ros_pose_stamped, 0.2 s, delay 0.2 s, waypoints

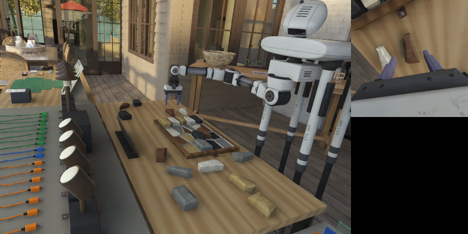R 618 -502 81, 0 0 -100, 99 -15 0, 71. Base. Camera 1280 914 564, -41 -84 -35, -91 41 8
pose: {position: {x: 0.6184, y: -0.5020, z: 0.0812}, orientation: {x: 0.757, y: 0.654, z: 0.001, w: 0.001}}
gripper: {position: 0.0708}
base: {forward: 0.0000, left: 0.0000, turn_left: 0.000}

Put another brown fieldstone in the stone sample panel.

pose: {position: {x: 0.6206, y: -0.5066, z: 0.0808}, orientation: {x: 0.757, y: 0.653, z: -0.001, w: 0.005}}
base: {forward: 0.0000, left: -0.0002, turn_left: 0.000}
